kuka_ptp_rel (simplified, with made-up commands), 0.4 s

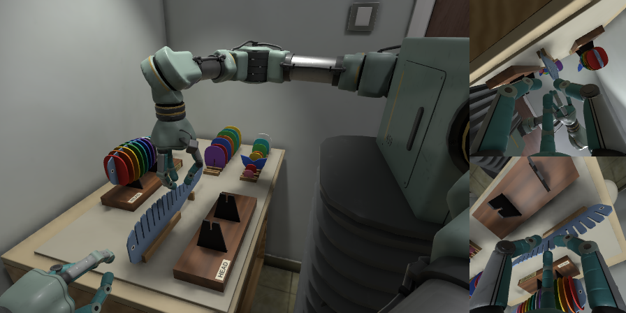R joints 92 12 -90 85 127 -111 86, 520 -8 167, -1 -1 -100, 93 38 -1, 24, tips 0 -20 147, 17 10 146, -17 10 147. L joints 61 45 -71 58 -61 88 -34, 561 206 103, 0 -93 -36, 100 0 0, 23, tips 0 20 147, 17 -10 147, -16 -9 147. Torso joints 328. Base. Camera 252 441 472, 25 -86 -43, -96 -29 1

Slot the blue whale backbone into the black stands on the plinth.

R: PTP_REL {A1 0.59, A2 -3.20, A3 -2.12, A4 -7.93, A5 -0.39, A6 3.17, A7 8.64}
R: GRIP(24.4)
L: PTP_REL {A1 -2.72, A2 -3.41, A3 0.42, A4 0.61, A5 0.30, A6 -5.33, A7 1.60}
L: GRIP(23.2)
